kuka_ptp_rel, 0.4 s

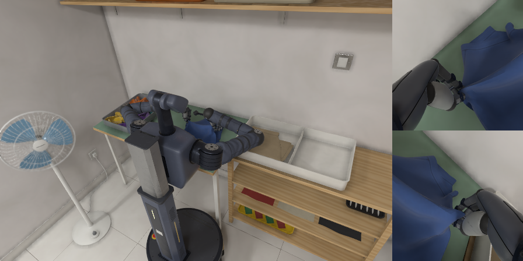R joints 76 21 -78 112 42 -94 77, 509 10 871, 1 0 -100, 99 12 1, 0, tips 15 47 123, 22 62 126, 4 51 124, -13 50 122, -28 53 109. L joints 76 63 -77 124 52 -75 63, 510 232 871, 1 0 -100, -100 1 -1, 0, tips 15 -36 124, 21 -50 126, 5 -48 125, -13 -47 122, -27 -49 109. Torso joints 583. Base. Camera -640 -687 1880, 64 48 -60, 54 -84 -9

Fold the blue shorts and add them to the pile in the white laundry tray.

R: PTP_REL {A1 -0.89, A2 0.11, A3 0.45, A4 -0.15, A5 -0.31, A6 1.52, A7 0.29}
L: PTP_REL {A1 -0.60, A2 0.21, A3 -0.20, A4 0.05, A5 -0.63, A6 0.51, A7 0.14}
